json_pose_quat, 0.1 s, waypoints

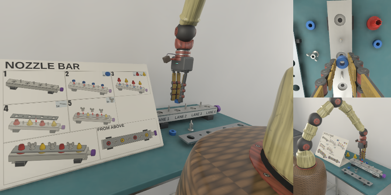R 576 -150 124, 0 0 -100, 100 10 0, 26. Base. Camera 0 247 289, 89 -37 -25, -37 -93 6
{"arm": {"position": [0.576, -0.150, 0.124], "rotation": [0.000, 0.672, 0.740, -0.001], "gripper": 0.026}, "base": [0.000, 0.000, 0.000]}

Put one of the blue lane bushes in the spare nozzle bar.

{"arm": {"position": [0.577, -0.151, 0.122], "rotation": [0.003, 0.672, 0.741, 0.004], "gripper": 0.016}}
